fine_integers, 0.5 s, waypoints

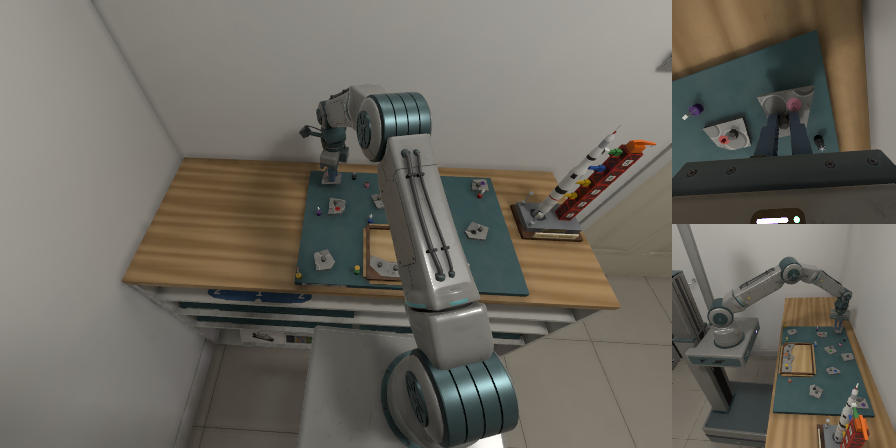R 667 236 68, -1 0 -100, 99 -17 -1, 13. Base. Camera -3 158 756, 57 6 -82, 10 -99 0
66671,23575,6822,-23970,-20197,15,1297,0,0,0

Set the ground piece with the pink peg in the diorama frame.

59340,18747,9524,-30566,-6778,53,0,1,0,-1
